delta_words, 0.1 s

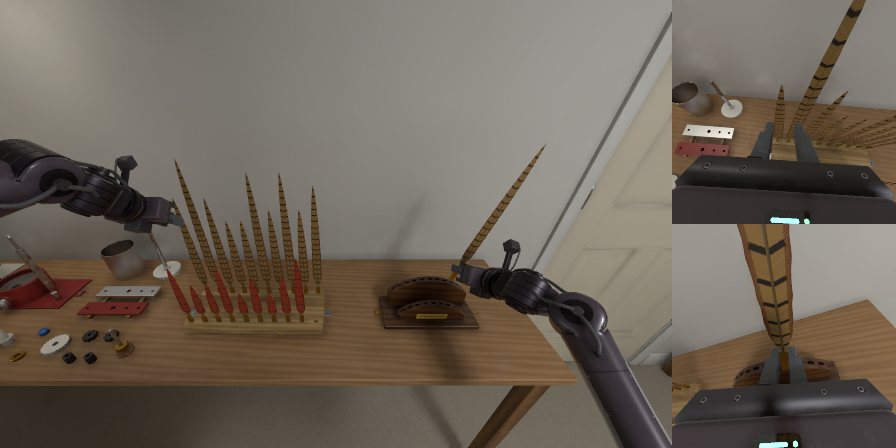R 342 470 521, -14 49 86, 96 27 0, 11. L -410 318 526, 0 71 71, 100 0 0, 28. Base. Head 0 31. Camera 650, 0 52 85, 100 0 0

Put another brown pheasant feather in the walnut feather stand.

R right 2 down 9 away 18 tipaway 0 close 4 L left 7 down 4 away 6 tipaway 0 open 1 B500500500
